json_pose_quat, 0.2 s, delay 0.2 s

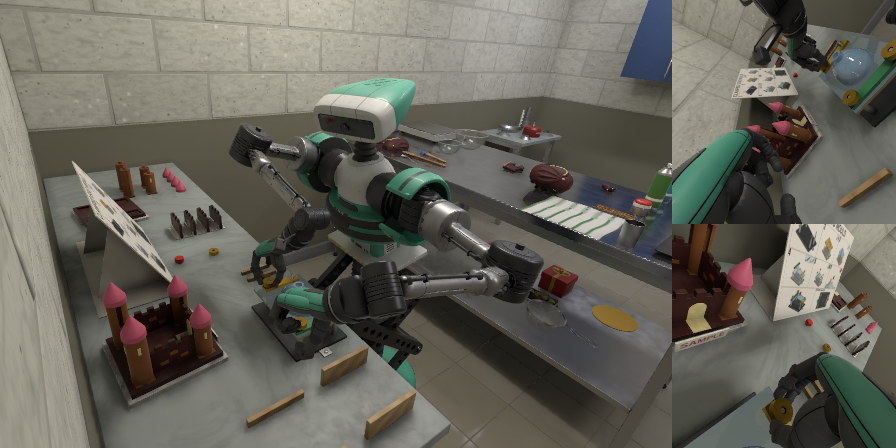R 402 68 90, 1 -1 -100, 46 -89 1, 22, tips 13 29 123, 23 65 125, 6 68 125, -10 43 56, -22 42 50. L 519 366 187, 39 -13 -91, -4 99 -16, 16, tips 17 -26 107, 17 -69 108, 6 -44 74, -10 -40 66, -21 -39 60. Base. Camera 770 787 658, -55 -70 -45, -80 59 7
{"right": {"position": [0.402, 0.068, 0.090], "rotation": [0.004, 0.971, 0.239, 0.002], "gripper": 0.022, "thumb": [0.013, 0.029, 0.123], "index": [0.023, 0.065, 0.125], "middle": [0.006, 0.068, 0.125], "ring": [-0.010, 0.043, 0.056], "little": [-0.022, 0.042, 0.050]}, "left": {"position": [0.519, 0.366, 0.187], "rotation": [0.198, -0.038, 0.976, -0.075], "gripper": 0.016, "thumb": [0.017, -0.026, 0.107], "index": [0.017, -0.069, 0.108], "middle": [0.006, -0.044, 0.074], "ring": [-0.010, -0.040, 0.066], "little": [-0.021, -0.039, 0.060]}, "base": [0.000, 0.000, 0.000]}

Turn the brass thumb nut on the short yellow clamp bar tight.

{"right": {"position": [0.400, 0.070, 0.089], "rotation": [0.006, 0.993, 0.114, -0.001], "gripper": 0.007, "thumb": [0.017, 0.043, 0.119], "index": [0.023, 0.057, 0.123], "middle": [0.005, 0.059, 0.122], "ring": [-0.011, 0.044, 0.055], "little": [-0.021, 0.041, 0.051]}, "left": {"rotation": [0.199, -0.038, 0.976, -0.076], "thumb": [0.017, -0.025, 0.107], "little": [-0.021, -0.039, 0.059]}}
